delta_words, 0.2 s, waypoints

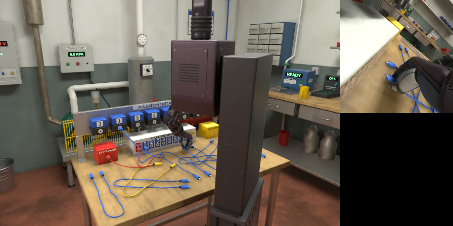R 87 569 1261, 2 100 9, 90 -5 43, 8, tips 14 26 105, 17 48 106, 4 47 105, -10 41 102, -23 43 92. Base. Camera 1414, 0 28 96, 100 0 0

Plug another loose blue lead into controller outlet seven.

R right 12 up 18 near 11 tipnear 2 ccw 1 tipleft 7 close 8t500519493i500489496m500494497r500498499l500500500 B500500500
